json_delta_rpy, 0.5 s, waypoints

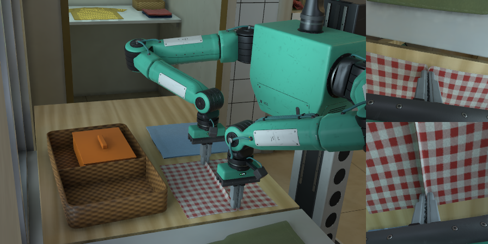R 379 -81 773, 1 0 -100, 96 -28 0, 2. L 457 166 773, 0 0 -100, 96 -28 0, 2. Base. Camera 1223 975 1490, -53 -75 -40, -82 56 4

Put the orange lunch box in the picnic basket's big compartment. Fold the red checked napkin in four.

{"right": {"position": {"x": -1.2, "y": -0.1, "z": 17.7}, "grip": 0.05}, "left": {"position": {"x": -0.9, "y": 0.7, "z": 17.4}, "rotation": {"roll": 0.0, "pitch": 0.1, "yaw": 0.4}, "grip": 0.00}, "base": {"forward": 0.0, "left": 0.1, "turn_left": 0.0}}
